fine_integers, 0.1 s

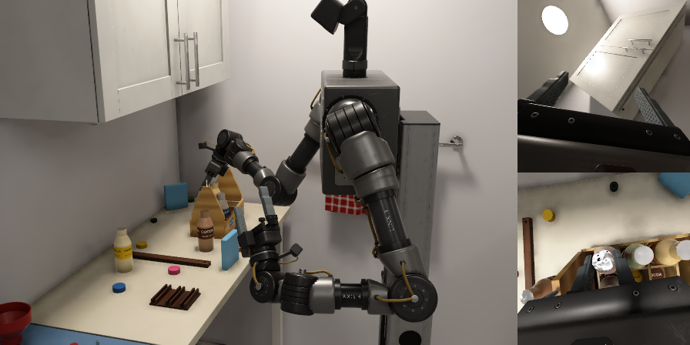R 558 -509 178, 50 -3 -87, -6 -100 0, 32. L 304 238 379, 26 -59 77, 56 -55 -62, 110. Base. Camera 169 1517 824, 9 -96 -28, -100 -9 -1
55765,-50885,17754,30201,-888,8117,3164,30358,23826,37933,-576,8949,-23037,11000,0,0,0

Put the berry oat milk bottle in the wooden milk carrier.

55685,-50846,15466,30189,-901,8117,0,30341,23876,37926,-575,8944,-23039,11000,-15,0,1
